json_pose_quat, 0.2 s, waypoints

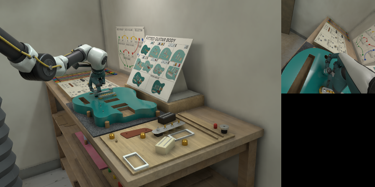R 638 -142 910, 1 0 -100, 76 65 1, 2, tips 7 34 107, 28 58 108, 7 45 68, -10 42 61, -22 41 55. Base. Camera -400 -835 1272, 88 38 -30, 38 -92 -7
{"arm": {"position": [0.638, -0.142, 0.910], "rotation": [0.004, 0.419, 0.908, 0.002], "gripper": 0.002, "thumb": [0.007, 0.034, 0.107], "index": [0.028, 0.058, 0.108], "middle": [0.007, 0.045, 0.068], "ring": [-0.010, 0.042, 0.061], "little": [-0.022, 0.041, 0.055]}, "base": [0.000, 0.000, 0.000]}

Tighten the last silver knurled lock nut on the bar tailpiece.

{"arm": {"position": [0.638, -0.142, 0.909], "gripper": 0.000, "thumb": [0.014, 0.038, 0.105], "index": [0.024, 0.055, 0.105]}}
